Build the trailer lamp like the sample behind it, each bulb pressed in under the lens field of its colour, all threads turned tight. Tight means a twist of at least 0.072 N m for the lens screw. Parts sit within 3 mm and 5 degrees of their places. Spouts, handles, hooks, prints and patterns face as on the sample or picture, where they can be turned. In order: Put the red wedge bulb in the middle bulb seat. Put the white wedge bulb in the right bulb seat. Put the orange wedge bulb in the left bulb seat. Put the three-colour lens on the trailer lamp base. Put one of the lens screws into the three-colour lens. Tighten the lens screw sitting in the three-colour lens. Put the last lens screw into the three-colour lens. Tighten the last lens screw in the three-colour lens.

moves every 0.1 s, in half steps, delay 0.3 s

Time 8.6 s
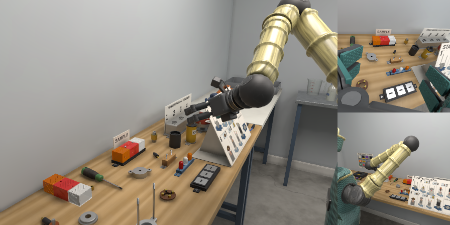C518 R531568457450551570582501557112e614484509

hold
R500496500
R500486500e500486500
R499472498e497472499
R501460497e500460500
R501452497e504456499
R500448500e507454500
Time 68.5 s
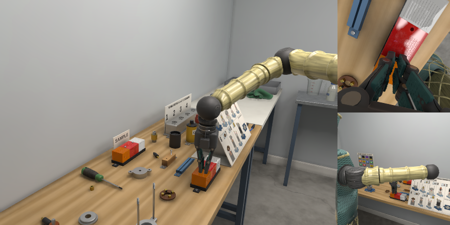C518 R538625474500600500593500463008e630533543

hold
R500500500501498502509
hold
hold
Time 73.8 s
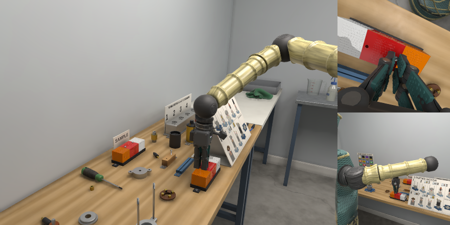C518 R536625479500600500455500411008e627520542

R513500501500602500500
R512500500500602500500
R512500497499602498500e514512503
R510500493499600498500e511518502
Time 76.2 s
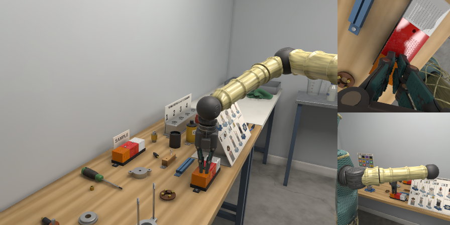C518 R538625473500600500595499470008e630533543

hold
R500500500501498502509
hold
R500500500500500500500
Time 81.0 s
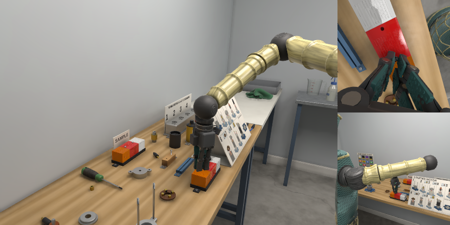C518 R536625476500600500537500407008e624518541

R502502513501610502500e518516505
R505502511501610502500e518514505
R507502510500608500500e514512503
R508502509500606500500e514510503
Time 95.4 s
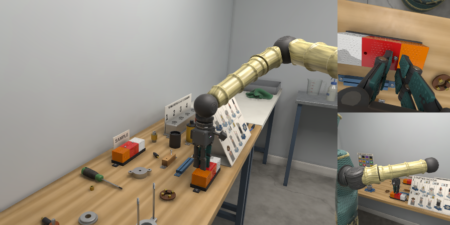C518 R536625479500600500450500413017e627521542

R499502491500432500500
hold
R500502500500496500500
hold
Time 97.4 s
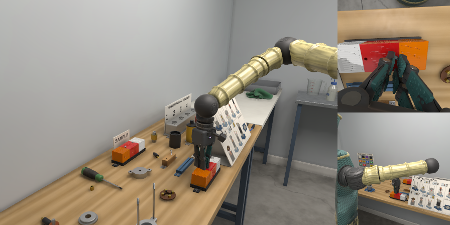C518 R537625480500600500421500439008e629522542

R511502495500604500500e511508502
R511502491500602500500e508510502
R508502490500600500500e506512501
R507502488500600500500e506514501
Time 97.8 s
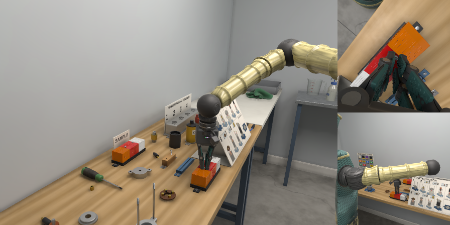C518 R539625481500600500401500511008e633524543

R505502490500600500500e503512501
R504502488499600498500e501508502
R503502486500600500500e498508501
R501502487500600500500e497514499
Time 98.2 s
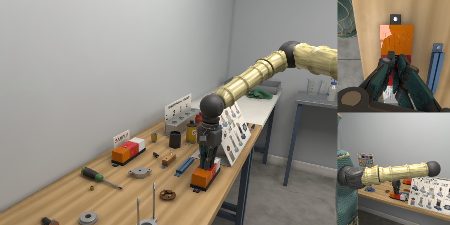C518 R542625479500600500435500576008e635526543

R498502487498600501500
R497502488498598501500
R494502487500598500500
R492502488499598498500e490512499
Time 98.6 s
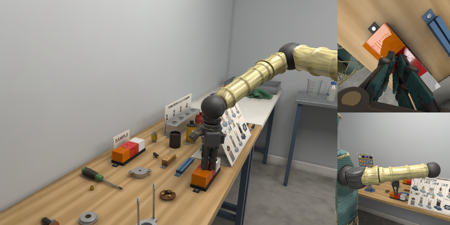C518 R542625477500600500504500600008e634528543

R489502490500600500500
R488502493500602500500
R487502494498604501500e493516497
R486502497498604501500e497518499
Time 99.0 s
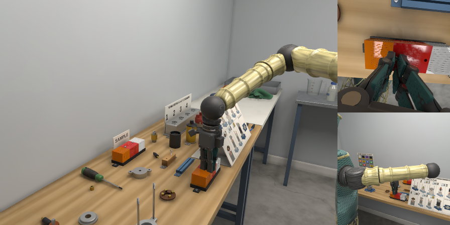C518 R541625475500600500570500571008e633530543

R487502499500604500500e494516499
R487502502500602500500
R488502503501600502500
R491502504501572502500
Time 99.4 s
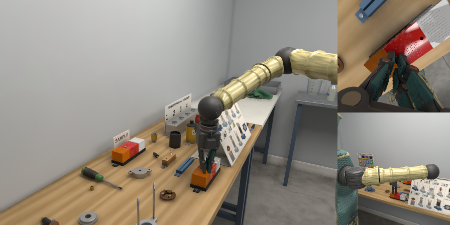C518 R539625473500600500600500502008e631533543

R497502502500532500500
hold
hold
R500502500500500500511
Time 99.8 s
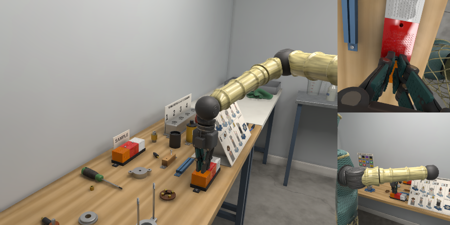C518 R537625474500600500579500439008e630534542

hold
hold
hold
R498500501500496500500
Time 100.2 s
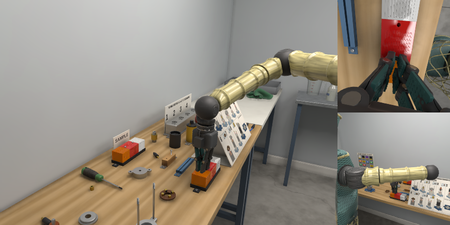C518 R537625474500600500577500436008e630534542

R497488502500492500500
R496478505500482500500
R495474510501466502500
R492478517501446502500e507494500
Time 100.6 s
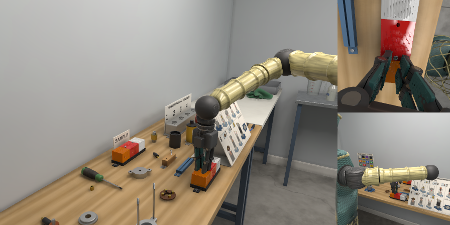C518 R537625474500600500577500436019e630534542

R488486525500426500500
R485494531500412500500
R484498534500408500500
R487500535500410500500e506494501
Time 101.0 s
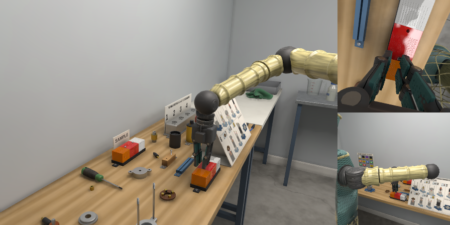C518 R535620476500600500591500458019e631532543

R487500535500410500500e504498499
R485500539500410500503e506496501
R483500540501408502500e502498499
R481500541501408502500
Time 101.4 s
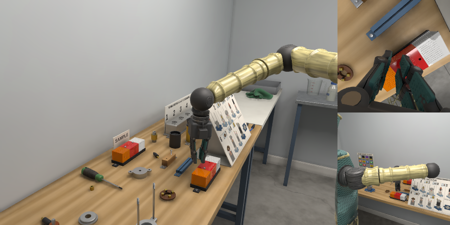C518 R532620484500600500597500523019e632530543

R481500544502408499500
R479498545502410499500
R476500544500410500500e494500499
R475500545501410502500e494504499
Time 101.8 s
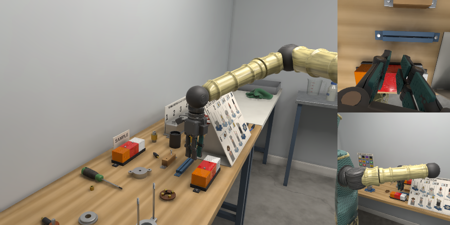C518 R529620493500600499561501579022e633529543

R475500545501410502500e489500498
R472500545500408500500e490496499
R469500544500408500500e483500497
R466500544501410502500e479500497
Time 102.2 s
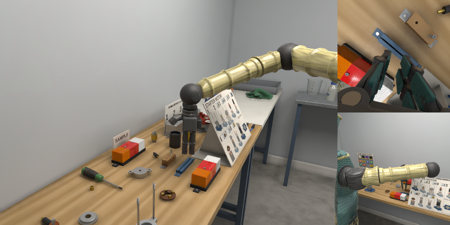C518 R524620503500600500497500600022e632528543

R467500541503410501500e475502495
R464498540503408501500e473498496
R465502537500410500500e475508495
R465498535500420500500
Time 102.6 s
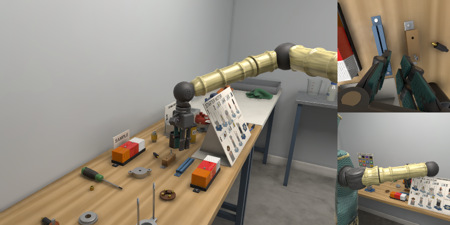C518 R517620513500600499435501576022e629528542

R474502526500434500500
R484496515501460502500
hold
R499498498
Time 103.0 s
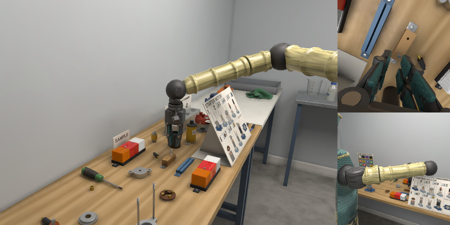C518 R509621521501600500402501520022e623528541

hold
hold
hold
hold
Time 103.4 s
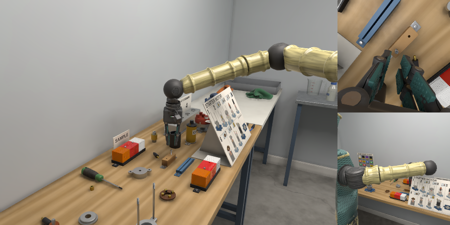C518 R507620523500600500400500503022e622528541

hold
R501500497
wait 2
R499498498
R499502498
R499514498
R499526498
R499530498
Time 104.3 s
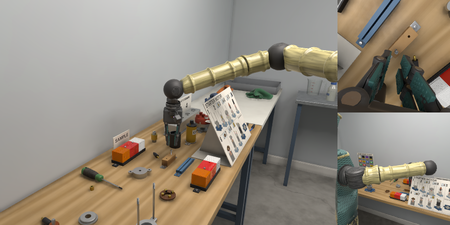C518 R507620523500600500400500503022e622528541

R501528497
R501520497
R500512500
R500504500
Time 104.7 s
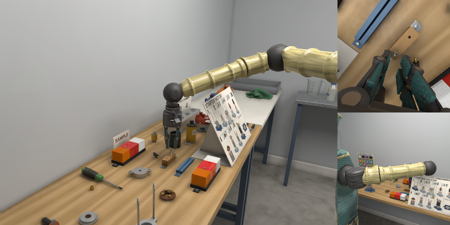C518 R507625523500600500400500503022e620530541

hold
R500498500500500500485
hold
hold
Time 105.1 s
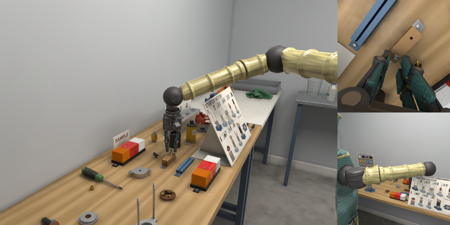C518 R507628523500600500400500503022e620531540

R501500497
hold
R499500498500500500497
hold
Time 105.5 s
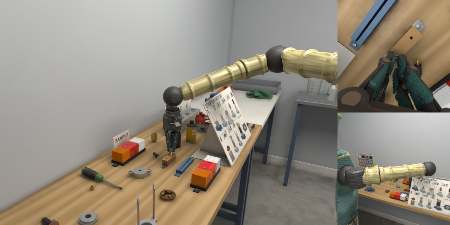C518 R507628523500600500400500503008e620531540

hold
R502482499
R502464499
R499450498
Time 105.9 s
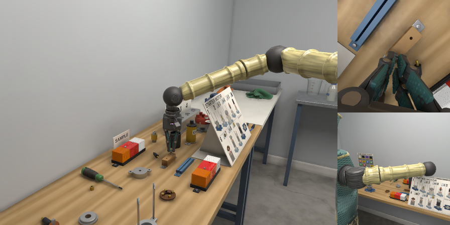C518 R507628523500600500400500503008e620531540

R501444494500496500500e508482502
R507446488500486500500e514484503
R514454481500472500500e517486503
R525464472500452500500e522490505
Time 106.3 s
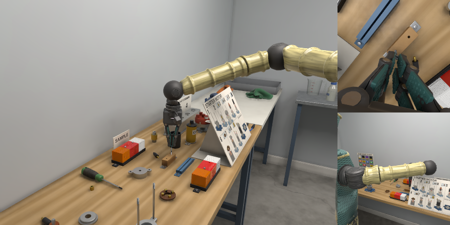C518 R507620523500600500400500503008e621528541

R535478463499436498500
R545490452501422497500
R549496447500414500500
R552498444500412500500
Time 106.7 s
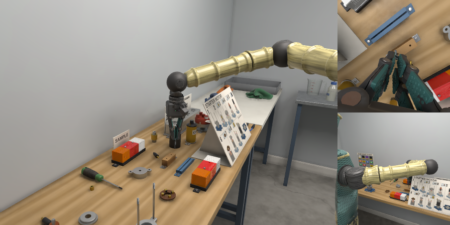C518 R511611518499600500403499475008e625525542

R555496442500410500500e534502504
R556498440499410498500e531504504
R556500440499410498500e531502504
R555498442499414498500e531500504
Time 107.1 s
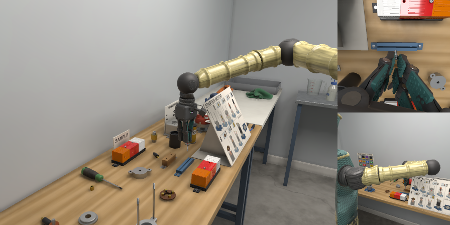C518 R522610507499600500437500422008e633524543

R555498445499420498500e531500504
R548498452499430498500e523500502
R537498462500444500500
R519500478500470500500
